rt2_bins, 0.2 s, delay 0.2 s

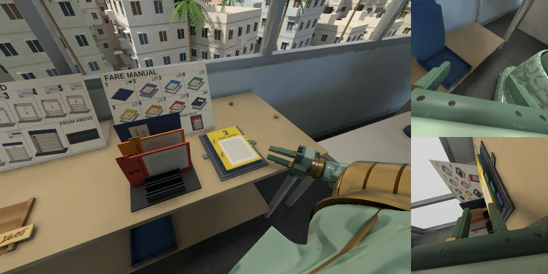R 316 -471 863, 94 34 -11, -10 -5 -99, 35. L 361 246 615, 21 -85 -48, -97 -25 1, 110. Base. Head -37 43. Camera 163 -50 1302, 58 -44 -69, -61 -80 0

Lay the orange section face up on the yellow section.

0 135 136 149 101 114 152 175 128 128 128 128 128 128 0 128 128 128 128 128
